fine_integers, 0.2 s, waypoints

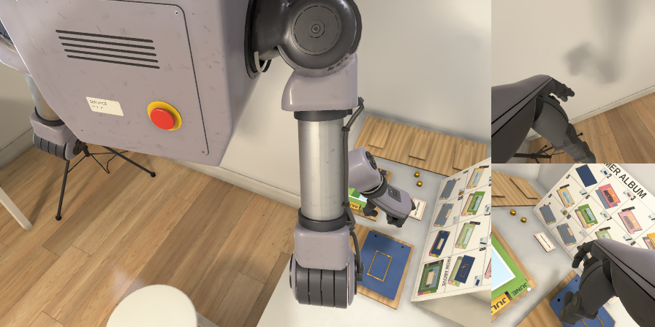R 209 -419 824, 1 0 -100, 14 -99 0, 27, tips 16 17 108, 24 75 109, 5 43 74, -11 40 66, -27 38 59. L 487 386 893, 0 0 -100, -100 0 0, 96, tips 15 12 123, 26 -105 124, 5 -106 125, -16 -106 122, -40 -102 103. Base. Camera -405 -270 1619, 65 23 -73, 29 -96 -5
20856,-41856,82412,-31324,-2198,-106,2703,1551,1729,10848,2351,7525,10916,500,4337,7381,-1131,4010,6584,-2705,3765,5948,48716,38595,89279,-22216,22210,-39,9600,1503,1198,12309,2592,-10543,12444,500,-10620,12530,-1612,-10635,12168,-3972,-10202,10318,0,0,0

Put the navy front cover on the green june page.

15874,-42032,81748,-31361,1808,-25,2731,1559,1739,10849,2363,7529,10912,500,4338,7391,-1153,3998,6474,-2723,3772,5894,48704,38589,89274,-22220,22207,-39,9600,1500,1195,12310,2592,-10540,12445,500,-10616,12531,-1612,-10634,12168,-3972,-10201,10319,-60,22,-8
